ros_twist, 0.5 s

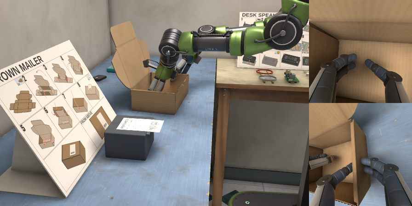R 498 -104 855, 53 26 -81, -15 -91 -39, 13, tips 0 -18 143, 12 10 143, -12 14 144. L 566 54 823, 36 7 -93, -18 -97 -14, 19, tips 0 19 145, 12 -17 147, -12 -18 147. Base. Camera 431 1221 1252, 10 -93 -35, -99 -11 -1

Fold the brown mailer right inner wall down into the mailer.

right_twist: {linear: {x: 0.000, y: 0.003, z: 0.001}, angular: {x: -0.64, y: 0.10, z: 0.00}}
right_gripper: {position: 0.000}
right_thumb: {thumb_x: 0.000, thumb_y: 0.000, thumb_z: 0.000}
right_index: {index_x: 0.000, index_y: 0.000, index_z: 0.000}
right_middle: {middle_x: 0.000, middle_y: 0.000, middle_z: 0.000}
left_twist: {linear: {x: 0.000, y: 0.000, z: 0.000}, angular: {x: 0.00, y: 0.00, z: 0.00}}
left_gripper: {position: 0.041}
left_thumb: {thumb_x: 0.000, thumb_y: 0.000, thumb_z: 0.000}
left_index: {index_x: 0.000, index_y: 0.000, index_z: 0.000}
left_middle: {middle_x: 0.000, middle_y: 0.000, middle_z: 0.000}
cmd_vel: {linear: {x: 0.000, y: 0.000}, angular: {z: 0.000}}
